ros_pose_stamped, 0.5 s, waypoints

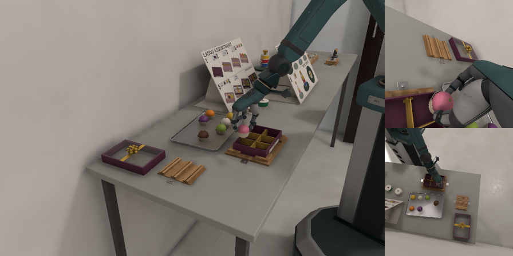R 528 -298 92, -2 -4 -100, 86 -51 0, 20, tips 15 22 124, 15 71 125, 6 44 63. Base. Camera 1255 293 548, -58 -69 -44, -76 65 -3
pose: {position: {x: 0.5281, y: -0.2980, z: 0.0921}, orientation: {x: 0.868, y: 0.496, z: -0.019, w: 0.011}}
gripper: {position: 0.0204}
thumb: {thumb_x: 0.0152, thumb_y: 0.0221, thumb_z: 0.1242}
index: {index_x: 0.0151, index_y: 0.0706, index_z: 0.1250}
middle: {middle_x: 0.0062, middle_y: 0.0444, middle_z: 0.0632}
base: {forward: 0.0000, left: 0.0000, turn_left: 0.000}

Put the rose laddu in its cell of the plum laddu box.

pose: {position: {x: 0.5268, y: -0.2876, z: 0.0754}, orientation: {x: 0.868, y: 0.496, z: -0.020, w: 0.008}}
gripper: {position: 0.0050}
thumb: {thumb_x: 0.0162, thumb_y: 0.0324, thumb_z: 0.1224}
index: {index_x: 0.0164, index_y: 0.0614, index_z: 0.1229}
base: {forward: 0.0001, left: 0.0000, turn_left: 0.000}
